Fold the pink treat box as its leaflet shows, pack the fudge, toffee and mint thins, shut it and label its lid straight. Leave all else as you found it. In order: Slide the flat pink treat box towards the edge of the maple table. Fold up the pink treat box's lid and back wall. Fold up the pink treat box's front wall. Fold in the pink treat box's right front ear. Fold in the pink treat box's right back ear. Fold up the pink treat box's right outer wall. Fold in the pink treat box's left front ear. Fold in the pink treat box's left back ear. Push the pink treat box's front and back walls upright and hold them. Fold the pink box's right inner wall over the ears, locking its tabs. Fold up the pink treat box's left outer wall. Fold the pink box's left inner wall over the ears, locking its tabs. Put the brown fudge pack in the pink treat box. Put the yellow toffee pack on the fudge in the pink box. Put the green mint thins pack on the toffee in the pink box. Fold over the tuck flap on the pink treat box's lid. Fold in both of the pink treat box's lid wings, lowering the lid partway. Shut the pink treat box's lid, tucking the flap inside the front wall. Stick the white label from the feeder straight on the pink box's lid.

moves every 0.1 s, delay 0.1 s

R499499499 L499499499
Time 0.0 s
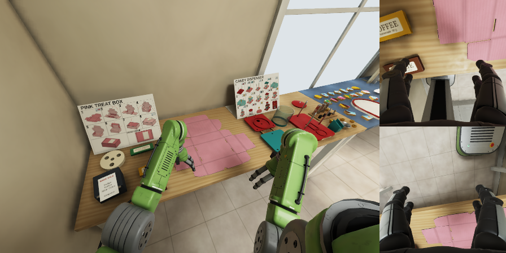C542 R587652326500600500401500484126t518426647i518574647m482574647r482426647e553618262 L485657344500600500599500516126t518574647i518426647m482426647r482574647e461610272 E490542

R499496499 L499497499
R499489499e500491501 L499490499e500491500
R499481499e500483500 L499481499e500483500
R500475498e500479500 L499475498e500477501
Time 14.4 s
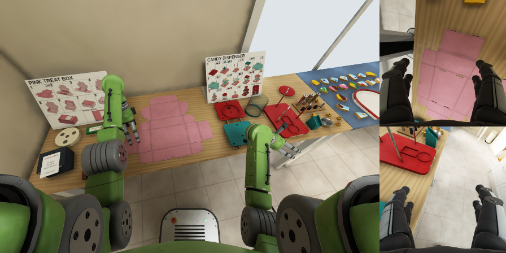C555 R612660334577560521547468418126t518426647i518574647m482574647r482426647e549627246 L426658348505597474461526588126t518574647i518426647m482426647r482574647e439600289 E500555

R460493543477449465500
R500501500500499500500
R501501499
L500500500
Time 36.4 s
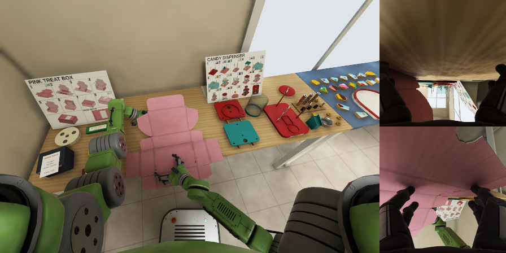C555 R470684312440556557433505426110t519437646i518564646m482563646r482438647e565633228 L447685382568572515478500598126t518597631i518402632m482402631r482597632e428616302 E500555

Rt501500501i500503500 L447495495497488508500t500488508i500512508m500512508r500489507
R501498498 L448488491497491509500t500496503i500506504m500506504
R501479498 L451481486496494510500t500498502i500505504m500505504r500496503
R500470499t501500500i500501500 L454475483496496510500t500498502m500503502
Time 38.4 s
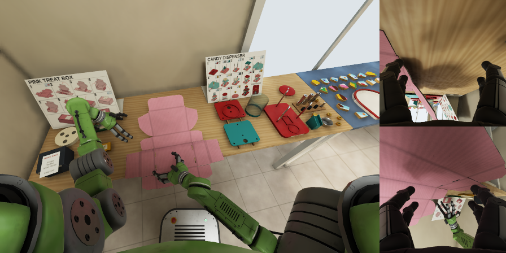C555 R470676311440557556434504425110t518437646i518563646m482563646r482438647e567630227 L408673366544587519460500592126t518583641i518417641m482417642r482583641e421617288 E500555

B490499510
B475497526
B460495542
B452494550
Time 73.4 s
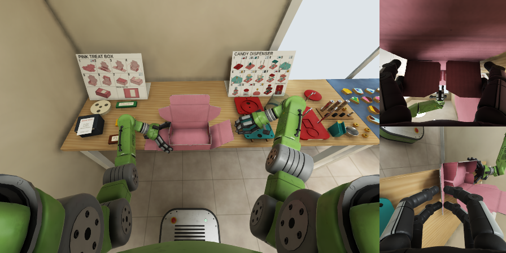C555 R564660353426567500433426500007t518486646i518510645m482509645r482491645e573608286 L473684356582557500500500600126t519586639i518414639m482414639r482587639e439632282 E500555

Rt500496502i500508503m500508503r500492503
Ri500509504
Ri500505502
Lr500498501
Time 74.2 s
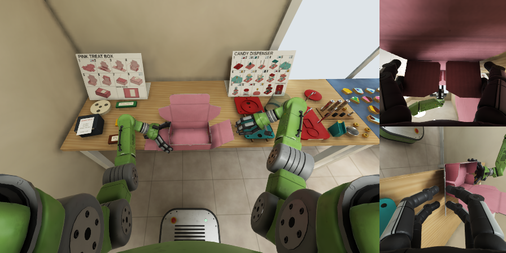C555 R565661353425566500434425499011t518486646i518514647m482514646r482486646e574608287 L473684356582557500500500600126t519586639i518414639m482413639r482587639e439632282 E500555

hold
Lr500497501
hold
Lr500497501
hold
Lm500502502
hold
Lm500503502
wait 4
R500499498 L499499498m500504501
hold
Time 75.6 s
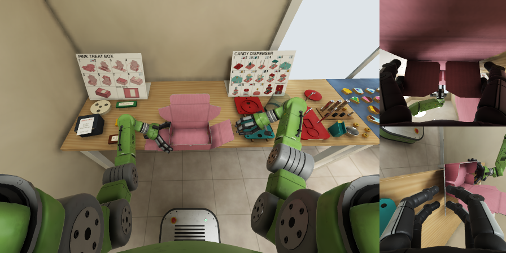C555 R565661353425567500433425499011t518486646i518514647m482514646r482486646e574608287 L473684356582557500500500600126t519586639i518414639m482413639r482586639e439632282 E500555

Lr500499501
L500499499
hold
R500502500 Lm500502501r500497502e500492503
R503518505500499500500
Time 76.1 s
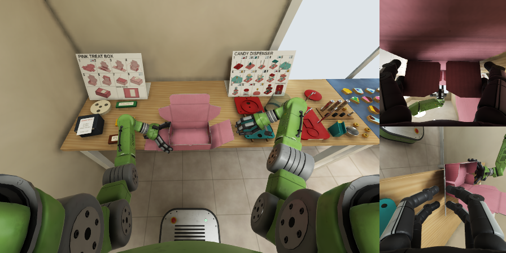C555 R566661353425567500433425499011t518486646i518514647m482514646r482486646e574608287 L473684355582557500500500600126t519586639i518414639m482415639r482587639e439632282 E500555

R502534510 Lm500501501
R488534507500499501500
R472520502500500502500
R464500498500500504500 Lr500497501
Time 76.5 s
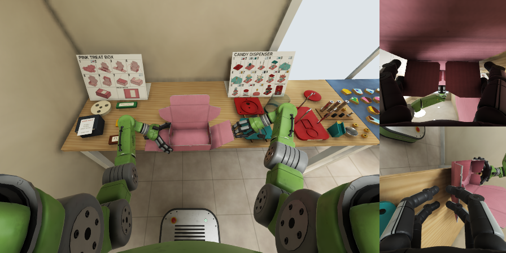C555 R562674356424565498435424499011t518486646i518514647m482514646r482486647e575613291 L472685355582557500500500600126t519586639i518414639m482413639r482587639e439631282 E500555

R463483497501500505500
R465475497501500506500
R465476497500500508500
R464481498499500509500 Lm500503502
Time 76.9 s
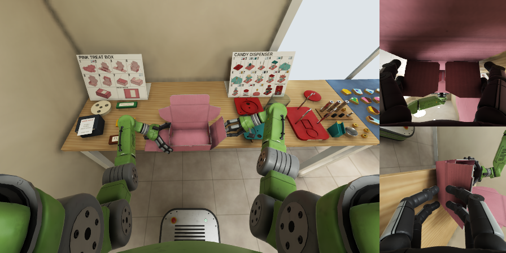C555 R548667356420559498441420498011t518486646i518514647m482514646r482486647e569615288 L473685355582557500500500600126t519586639i518414639m482413638r482586639e440631282 E500555

R463488499499500509500
R466497498500500509500
R473505498500500507500 Lm500504502
R486511498500500504500
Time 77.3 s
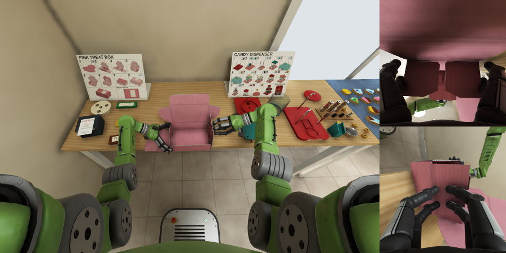C555 R533664355413549498451413499011t518486646i518513646m482514646r482486647e563616285 L473685355582557500500500600126t519586639i518414639m482413639r482586639e439631282 E500555

R496513500i500501500 Lr500498501
R500515500
R501516500
R500515499
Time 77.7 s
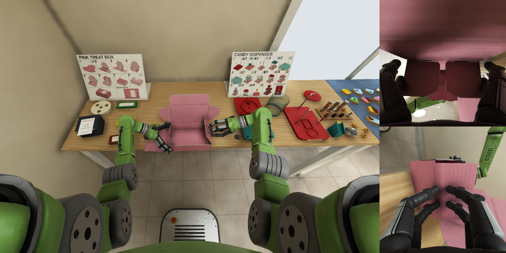C555 R531669356412547498453412499012t518486646i518515646m482514646r482486647e563618287 L472685356582557500500500600126t519586639i518414639m482413639r482587639e439631282 E500555

R499514498
R498514498
R498514497500500498500i500496499m500496499
R498509497500500491500i500493499m500493498
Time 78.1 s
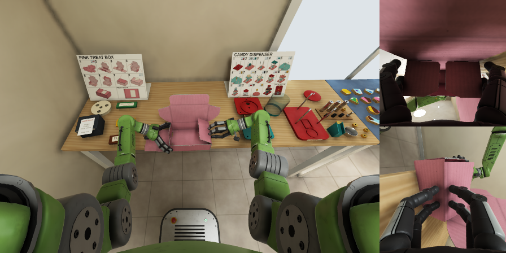C555 R531673357411546498454411498018t518486646i518521648m482520648r482486647e564620288 L473685356582557500500500600126t519586639i518414639m482414639r482587638e439631283 E500555

R499503497500500484500i500490498m500490498 Lr500497502
R499500497500500480500i500489498m500489497
R498500498500500479500i500488497m500488497
R498500498500500480500i500488497m500488497
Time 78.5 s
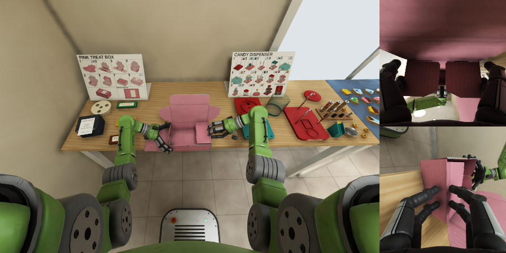C555 R531674357423564499436423498017t518486646i518519648m482519648r482486647e560620285 L473685356582557500500500600126t519586639i518414639m482414639r482587639e440631283 E500555

R499499498500500480500i500488497m500488497
R498500497500500480500i500490497m500490497
R497501497500500480500
R497502498500500479500i500491497
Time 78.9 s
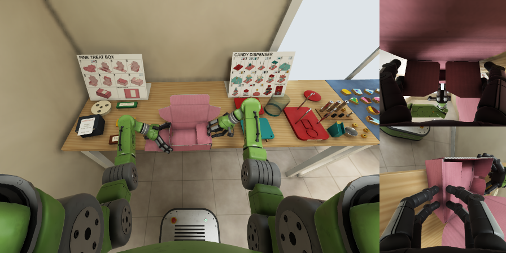C555 R530672357443582500418443498011t518486646i518514647m482513647r482486647e555619281 L473685356582557500500500600126t519586639i518414639m482414639r482587639e440631283 E500555

R497503498500500479500t500497500i500496498m500496498r500497500
R496506497500500480500m500498498
R496510497500500480500i500499499m500499499 Lr500497502
R496515498499500480500i500501500m500501500
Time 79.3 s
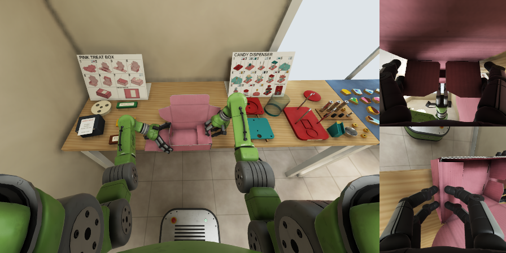C555 R528672357468595500405468497011t518483646i518511644m482511644r482484647e549618280 L473685356582557500500500600126t519586639i518414639m482414639r482587639e440631283 E500555

R497521498499500481500i500502501m500502501
R498526498500500481500i500501501m500501501
R500527497501500483500t500503499i500497500m500497500r500505498
R502517497501500489500t500512496i500485494m500485494r500517493
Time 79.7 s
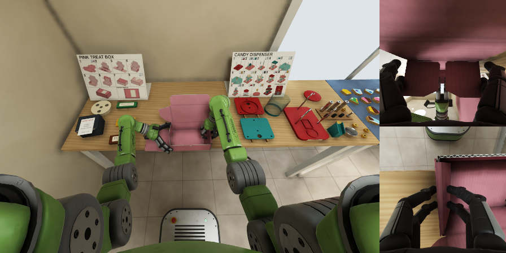C555 R527680356494600500400494497017t518482647i518515646m482516646r482482647e543619280 L473685356582557500500500600126t519586639i518414639m482414639r482587639e440631282 E500555

R504506498t500519492i500473487m500473487r500528487
Rt500522489i500468483m500468483r500532484
Rt500524488i500466481m500466481r500534482
R504504498t500525487i500465480m500465480r500535480 Lm500502501
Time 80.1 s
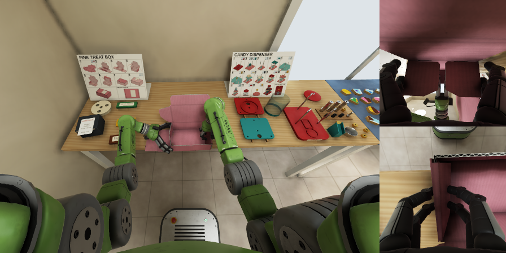C555 R527682357500600501400500497013t518484646i518514645m482514645r482484646e541620280 L473685356582557500500500600126t519586639i518414639m482414639r482586639e440631283 E500555

Rt500518492i500477488m500477488r500526487
Rt500502499i500496499m500496499r500506498
Rt500495502i500506502m500506502r500496502
Rt500495502i500507502m500507502r500495502 Lr500498501
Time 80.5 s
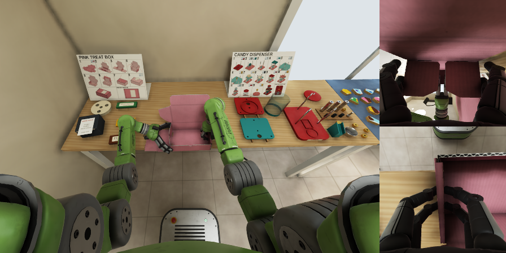C555 R527682356500600501400500497005t518487645i518508643m482509643r482488645e541621280 L473685356582557500500500600126t519586639i518414639m482413639r482586639e440631282 E500555

Rt500495501i500507501m500507501r500495501
Rt500496500i500505501m500505501r500496500
Rt500492500i500509501m500509501r500491500
Ri500509502m500509502
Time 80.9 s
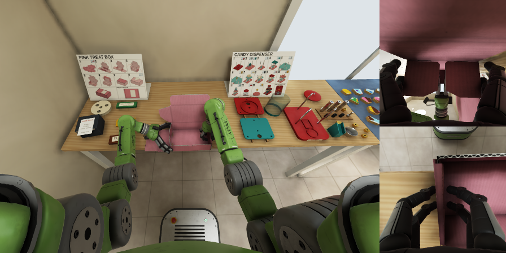C555 R528683356500600500400500497019t518481646i518516645m482516645r482482646e541621279 L473685355582557500500500600126t519586639i518414639m482413639r482586639e440631282 E500555

Rt500495501i500508502m500508502r500494501
Ri500505501
Lr500498500
Rr500499500
Rm500501500 Lm500503502
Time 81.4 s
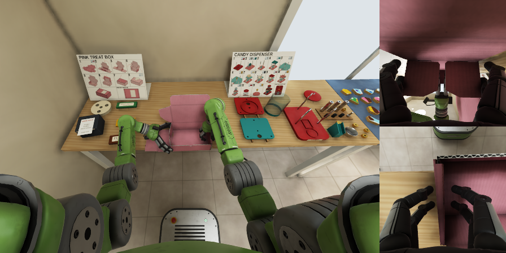C555 R528683356500600500400500497034t518474647i518525646m482525647r482475647e541621280 L473685355582557500500500600126t519586639i518414639m482413639r482586639e440631282 E500555

hold
Lr500499501
hold
Lr500499501
Lr500499501
R501500499
hold
Lm500502501
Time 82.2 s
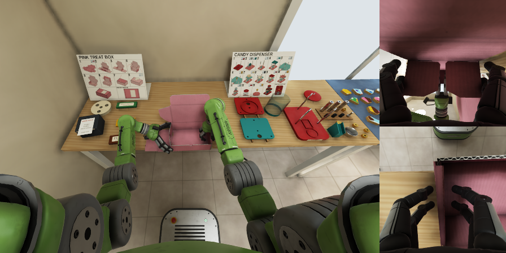C555 R528683356500600500400500497035t518474647i518526646m482526647r482474647e541621280 L473685356582557500500500600126t519586639i518414639m482414639r482587639e440631282 E500555

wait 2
R501476500i500499500m500499500r500501500
R503456501500499501500 Lm500502500
R510455503
R517470503
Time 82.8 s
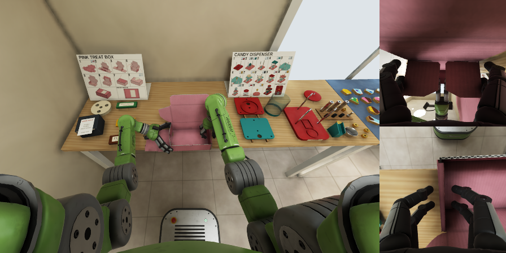C555 R528674357500600501400500497034t518474647i518525646m482525647r482475647e542617280 L473685355582557500500500600126t519586639i518414639m482414639r482587639e440631282 E500555

R515486503 Lr500497501
R508502500 Lm500501501r500497502
R503511499
R501515499 Lm500501501
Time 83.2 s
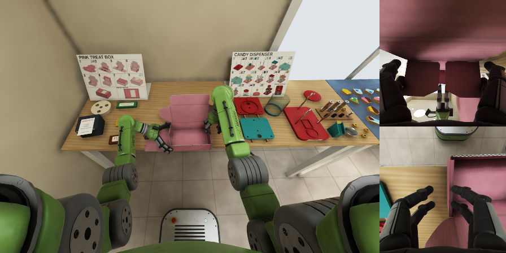C555 R533667358499600500400499497034t518474647i518525646m482525647r482475647e543614281 L473685356582557500500500600126t519586639i518414639m482414639r482586639e440631282 E500555

R500516499 Lr500498501
R502520498i500501501
R503519498
R503518498i500504503m500504503 Lm500499500
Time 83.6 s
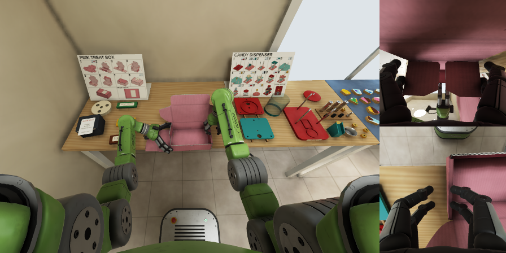C555 R533671359498600502400498496031t518474647i518522644m482522645r482475647e544616283 L473685356582557501500500600126t519586639i518414639m482414639r482586639e440631284 E500555

Ri500505504 Lr500498501
Rm500505504
R503515497i500506505m500506504
R502499497i500507505m500507504
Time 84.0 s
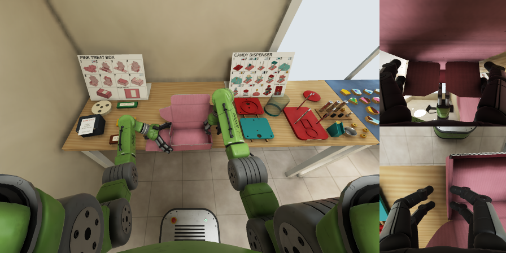C555 R533671360497600502400497496031t518474647i518522644m482522645r482475647e544616284 L473685357582557501500500600126t519586639i518414639m482413639r482586639e440631284 E500555

R498484498500500497500i500508505
R481482504507500498500m500505502 Lr500499501
R463487509515500500500i500498499m500499499 Lr500501499
R453496509518500501500i500496498m500497499e486518486 Lm500501500e500498501
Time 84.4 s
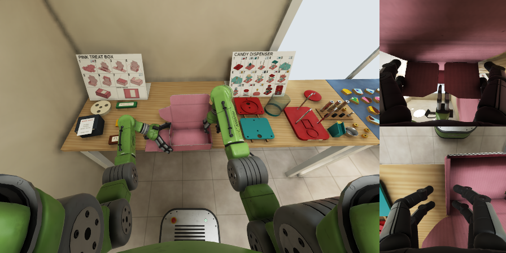C556 R528666359499600507400500496039t518474647i518530649m482529649r482475647e540615278 L473685355582557500500500600126t519586639i518414639m482413639r482585640e439631281 E500555

R454500510519500501500i500496498m500497499
R462515509516500500500m500498499
R473530508512500501500i500499499
R486541505
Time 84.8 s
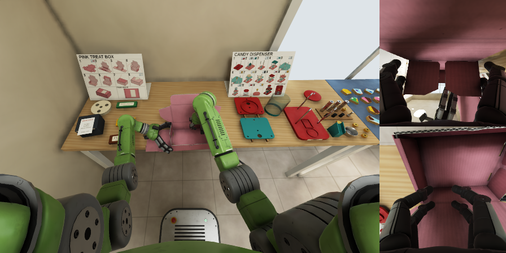C555 R512667365499596529400500496035t518474647i518525647m482526647r482475647e537621275 L473684356582557501500500600126t519586639i518414639m482414639r482586639e440631283 E500555

R497543501503500501500
R501536499
R501526498 Lt500505497i500496497m500496497r500505497
R501513498500500500500 Lt500510492i500490493m500489493r500511493
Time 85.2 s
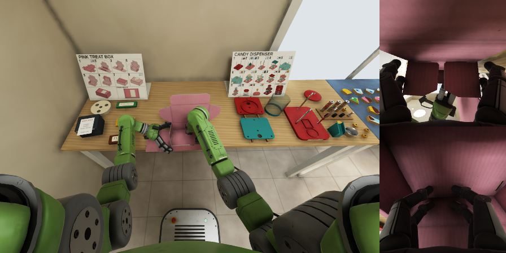C555 R508683366498594534400500496034t518474647i518525647m482525647r482475647e537627272 L473685355582557500500500600126t519586639i518414639m482413638r482586639e440631282 E500555

Lt500514489i500485490m500485490r500515490
R502507498t500501500
Lm500494496
Ri500501501
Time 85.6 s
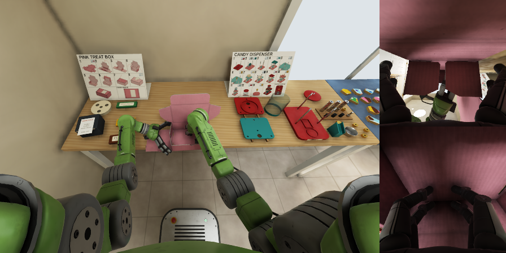C555 R508685367499594535400500496034t518475646i518525646m482525647r482475647e537628273 L473685356582557500500500600126t519600628i518400630m482400630r482599631e440631283 E500555

L499499500r500503498
Rt501501500 L488498498500499500500
L475497497500498500500
L469497497500498500500
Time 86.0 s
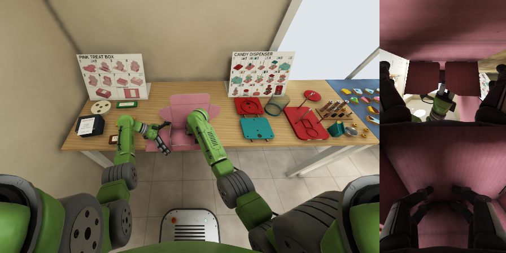C555 R508685367498594534400500496034t518475646i518525646m482525647r482475647e536628273 L471684356582557501499500600126t519601627i518399630m482397628r482602629e439630283 E500555

Ri500501501 L471496494500498500500
L483491478501499499500
L497486461502499497500
L504485452502500496500
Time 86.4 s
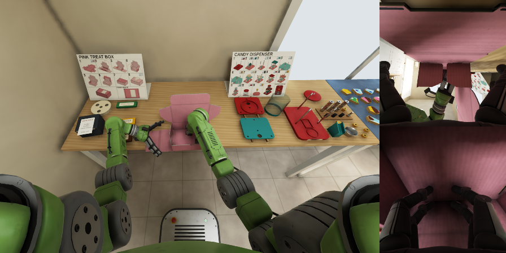C555 R508685367498594534400500496034t519475646i518525646m482525647r482475647e537628273 L460682351582557504496499600126t519601627i518399630m482397628r482602628e436630279 E500555

L506487449502500495500e514509454
L508493449502500495500e516508455
Rt500501501 L509499450502500495500
Ri500502502 L509506451501499496500
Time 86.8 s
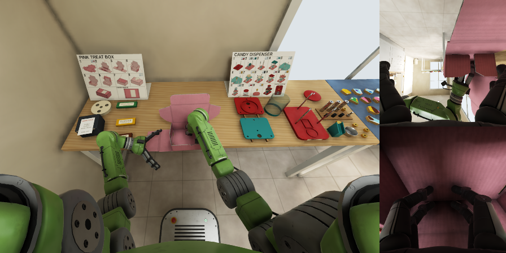C555 R508686367498594534400500496034t519475646i518525646m482525647r482475647e536628274 L461677331585552507494496600126t519601627i518399630m482397628r482602629e442635259 E500555

L510514452500498496500
L511523456500497497500
Ri500502501 L509531462499496498500
L505538473497494501500
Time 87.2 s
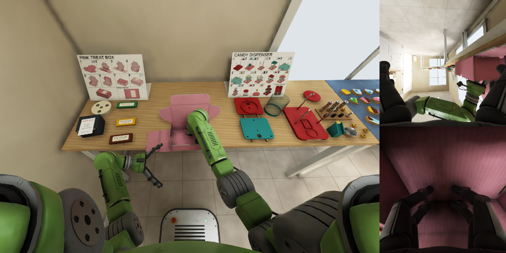C555 R508686367498594535400500496033t518475647i518525647m482525647r482475647e536628274 L465683312587548511490494599126t519601627i518399630m482397628r482602629e451637242 E500555

L501543484496493503500
Rt500501500 L497537502496494504500
L494526517496495504500
Rt501501499 L494513527498497503500
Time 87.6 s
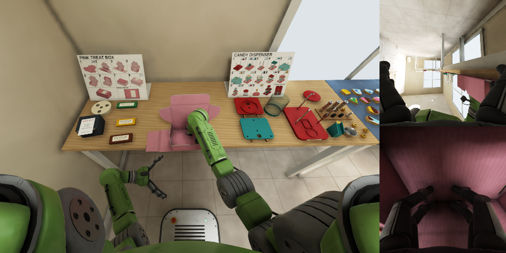C555 R508686367498594535400500496033t518475647i518525647m482525647r482475647e536628274 L465699305585550517481499598126t519601627i518399630m482397628r482602629e454641237 E500555

L497504527
L500500518
Rt500501500
Ri500503501
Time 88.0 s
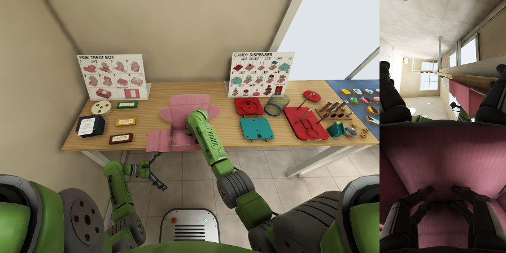C555 R508686367498594534400499496033t519475646i518524646m482525647r482475647e537628274 L464703315583552518479500598126t519601627i518399630m482397628r482602629e450642243 E500555

L500499499
L500497500
L501488499
L503478498500501499500
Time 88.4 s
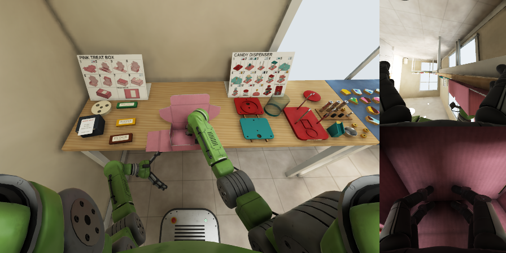C555 R508686367498594534400499496033t519475646i518525646m482525647r482475647e536628274 L464703315583553518479500598126t519601627i518399630m482397628r482602629e450642243 E500555

L501472498501506496500
L499472499501511494500
L501473501501514493500
L507474502501514493500r500501499
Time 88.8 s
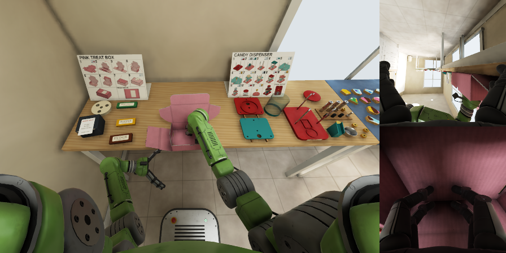C555 R508686367498594535400499496033t519475646i518525646m482525647r482475647e536628274 L464692314587549512486500599126t519601627i518399630m482397628r482602629e449640245 E500555

Rt500500501 L519477502501510495500
L529482502501505498500
L531490501501502499500
L523497501
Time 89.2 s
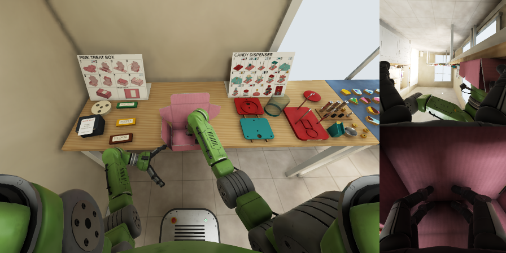C555 R508686367499594534400500496033t519475647i518525646m482525647r482475647e537628274 L471683315590543500500501600126t519601627i518399630m482397628r482602629e448637248 E500555

L498503500
Rt501502499i500504501 L474506499
L468512497500498502500
L474517493500494504500
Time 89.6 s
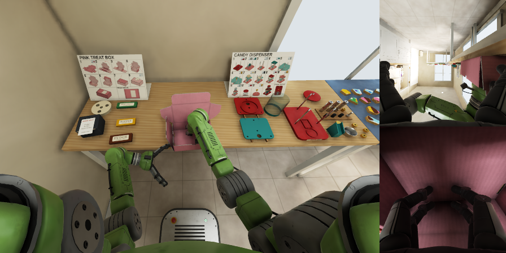C555 R508686367499594535400500496035t518474647i518525646m482525647r482475647e536628274 L471683315591542500500500600126t519601627i518399630m482397628r482602629e447637248 E500555

R500507497i500504502 L486516477500494504500
R501507498t501503500 L497509465500496502500
R501505506500499501500 L502503474500498501500
R501503516500498500500t500504499 L501501490
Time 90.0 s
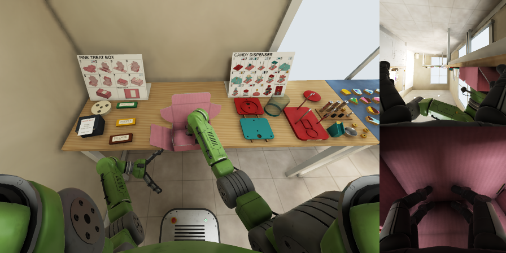C555 R508686367499594534400500496035t519473647i518524646m482525647r482475647e537628274 L464689307589546507492500600126t519601627i518399630m482397628r482602629e451638242 E500555

R499503524500499500500 L500501500
R499503528
R499503528t500499501
R500503524t500498501 L499498502499499500500t500497502i500503502m500503502r500497502
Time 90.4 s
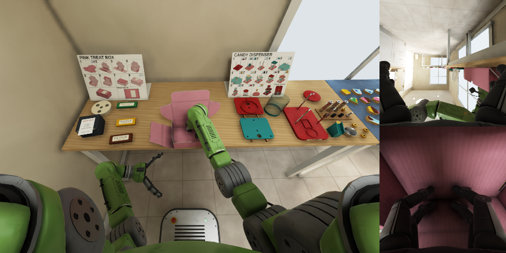C555 R507686376497594534400499494032t519477646i518526647m482525647r482475647e534625282 L464689304588546507492500600126t519601627i518399630m482397628r482602629e452638240 E500555

R501504512 L493488513494496500500t500491507i500510506m500510506r500490506
R503505500 L487479525489492500500t500488510i500513509m500513509r500487509
Ri500502501 L485477530486490500500t500488510i500512508m500513508r500487508
R502506496 L486479529486490501500t500489508i500510506m500511507r500489507
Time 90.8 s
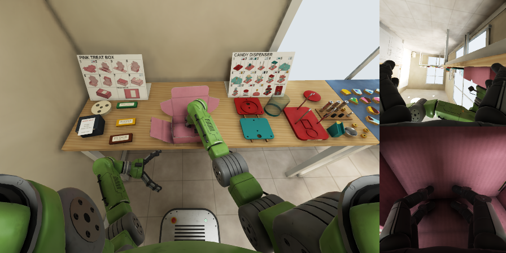C555 R507686382497594534400499494034t519476647i518526647m482525647r482475647e533623288 L461685310588547509486508599126t519593634i518408635m482406634r482594634e449636244 E500555

Rt500499500 L488482528486490501500t500489507i500511507m500510506r500490506
L490485527485490500500t500489506i500513507m500512507r500488507
L491487525485490500500t500491505i500511505m500511506r500489506
Ri500502501 L492488524486490501500t500493503i500511503m500510504r500490504
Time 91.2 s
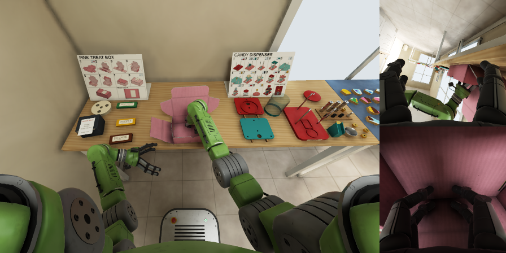C555 R507686382497594535400499494034t518475647i518526647m482525647r482475647e533623287 L456677322586549511472529591126t519579644i518421644m482419642r482580643e444633252 E500555

L492490523486490501500t500495501i500510501m500509502r500491502
Ri500501501 L492491523486490501500t500495501i500513501m500511501r500488501
L492492522486490502500t500495500i500512500m500513500r500488500
L492492521485490502500t500493500i500512500m500512500r500489500
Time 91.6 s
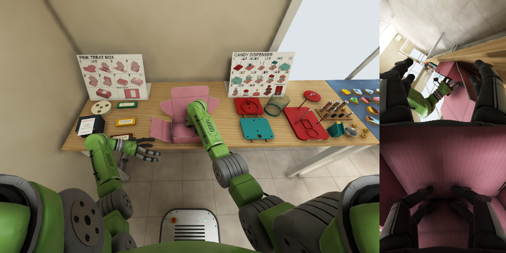C555 R507686382497594535400499495034t518475647i518526647m482525647r482475647e533623287 L452673333584553512459547578119t519570647i518436647m482433647r482567647e439630260 E500555

L492492520485490501500t500490500i500511500m500511500r500489500
Ri500501500 L492492520486490501500t500490500i500512500m500512500r500489500
L492493520486490502500t500491500i500512500m500512500r500489500
L492493520485490502500t500492500i500512500m500512500r500489500
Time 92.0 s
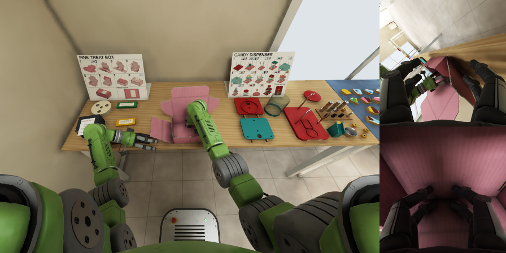C555 R507686382497594535400499495034t518475647i518525647m482525647r482475647e533623287 L448670342581557512448562559093t519559647i518450647m482448647r482552647e435626268 E500555

L491492520485491502500t500491500i500512500m500512500r500488500
L491492519486491502500t500491500i500512500m500512500r500488500
L490491519486490502500t500490500i500512500m500512500r500488500
L490491518485490502500t500490500i500512500m500512500r500488500
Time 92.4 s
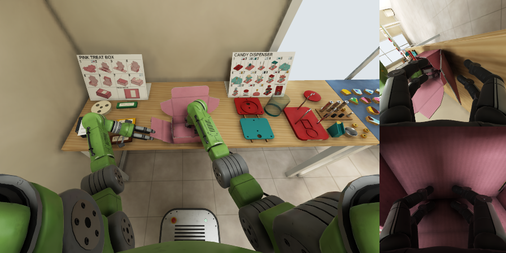C555 R507686382498594535400499494034t518475646i518526646m482525647r482475647e533623287 L444667350578561510440571537067t519548647i518465647m482463647r482538647e432621277 E500555

L489490519485490502500t500490500i500512500m500512500r500488500
Ri500500501 L488491519485490502500t500488500i500512500m500512500r500487500
L488490519486491502500t500488500i500507500m500512500r500487500
L489490517487492502500t500487500i500506500m500506500r500494500
